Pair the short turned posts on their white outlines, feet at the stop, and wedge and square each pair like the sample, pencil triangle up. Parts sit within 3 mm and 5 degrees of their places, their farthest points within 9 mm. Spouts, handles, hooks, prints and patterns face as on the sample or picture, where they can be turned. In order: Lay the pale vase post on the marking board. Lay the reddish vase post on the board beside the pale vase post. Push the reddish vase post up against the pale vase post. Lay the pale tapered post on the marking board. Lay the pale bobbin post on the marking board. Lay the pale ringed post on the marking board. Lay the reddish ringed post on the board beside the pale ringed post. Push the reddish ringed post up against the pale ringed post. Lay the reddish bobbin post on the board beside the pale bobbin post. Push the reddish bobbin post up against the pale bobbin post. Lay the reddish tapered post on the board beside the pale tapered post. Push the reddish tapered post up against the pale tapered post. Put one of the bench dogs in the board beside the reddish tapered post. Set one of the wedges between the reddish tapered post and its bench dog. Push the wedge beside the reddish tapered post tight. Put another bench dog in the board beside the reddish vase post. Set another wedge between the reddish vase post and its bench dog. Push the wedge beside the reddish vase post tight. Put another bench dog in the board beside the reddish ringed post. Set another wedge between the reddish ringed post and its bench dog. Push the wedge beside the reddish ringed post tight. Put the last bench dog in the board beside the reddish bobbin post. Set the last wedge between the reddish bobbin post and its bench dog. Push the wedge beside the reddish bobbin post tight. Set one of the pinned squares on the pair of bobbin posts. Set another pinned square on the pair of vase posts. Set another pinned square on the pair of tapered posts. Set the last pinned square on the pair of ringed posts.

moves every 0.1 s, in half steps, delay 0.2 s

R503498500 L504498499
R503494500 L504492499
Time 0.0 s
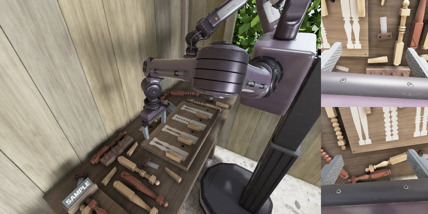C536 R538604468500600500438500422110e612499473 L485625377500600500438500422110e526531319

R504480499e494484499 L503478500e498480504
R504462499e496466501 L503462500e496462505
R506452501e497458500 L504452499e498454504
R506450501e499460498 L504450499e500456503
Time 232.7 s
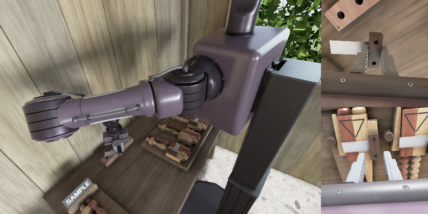C536 R559655459500600500444500417031e625557476 L439659378495600500598505520020e436550315

L613500535492592496500e495496601
L611498536494590495500e505500604
L611498536495590493500e515506604
L613500535495590493500e524506610
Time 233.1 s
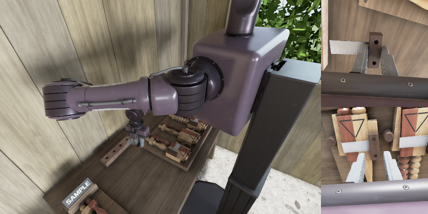C536 R558655459500600500444500417031e625558476 L467659388497600497583501444020e436551340

L612500534497590492500e537506611
L610500535496592491500
L611500536496592491500
L610502535499588491500
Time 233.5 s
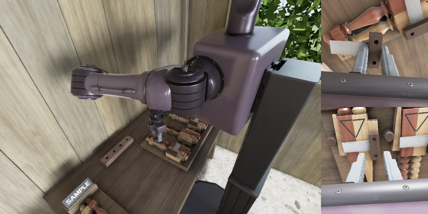C536 R559655460500600500444500417031e625557476 L492660396500600495526495404020e444552365

L601508532499582491500
L587512527499572491500
L559516517500550493500
L532518507502528496500
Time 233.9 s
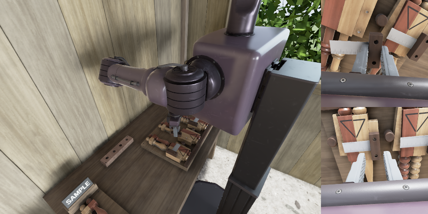C536 R559655460500600500444499417031e625557476 L515661404502600491461493408020e459554385

L513510501500512497500
hold
hold
hold
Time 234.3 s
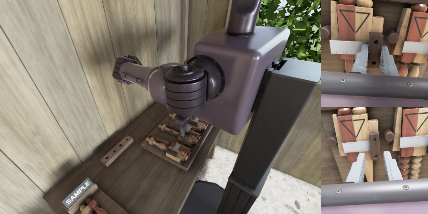C536 R559655459500600500444500417031e625557476 L522664406503600491444494418020e462556388

hold
hold
L498500497
R500498497
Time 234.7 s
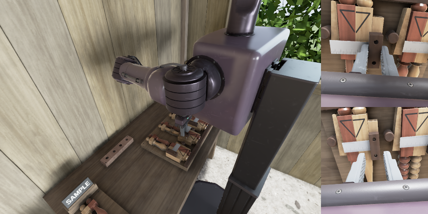C536 R559655460500600500444499417031e625557476 L522664406503600491444494417020e462556388

L498500497
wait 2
L500500497
L500502493498500504500
L499502491496500505500
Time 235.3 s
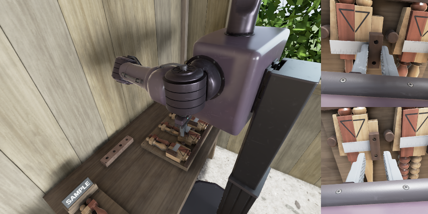C536 R559655460500600500444499417031e625557476 L522664406503600491444494417020e462556387

L500506493498500504500
L501510494
L500510497
L500510497
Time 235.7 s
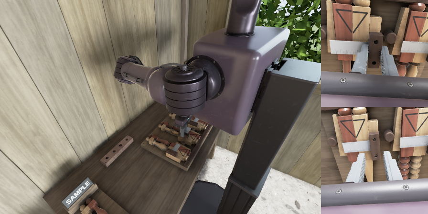C536 R559655460500600500444499417031e625557476 L521665405500599489444491418020e464557389

L500510497
L500510497
L500510497
L500508497500500500511
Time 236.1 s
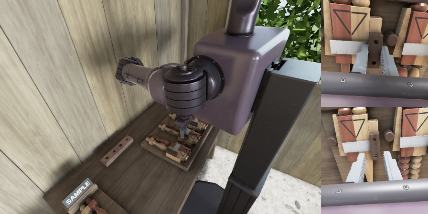C536 R559655460500600500444500417031e625557476 L521668405500599489444491418020e465558389

hold
hold
hold
hold
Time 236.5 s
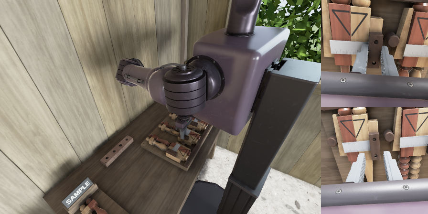C536 R559655459500600500444500417031e625557476 L521669405500599489444491418020e465559389

hold
hold
hold
L499482496
L500460490
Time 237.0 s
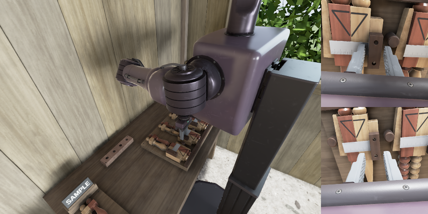C536 R559655460500600500444499417031e625557476 L521669405500599489444491418031e465559389

L500436473
L500416451
L501414436
L499422430500500500540
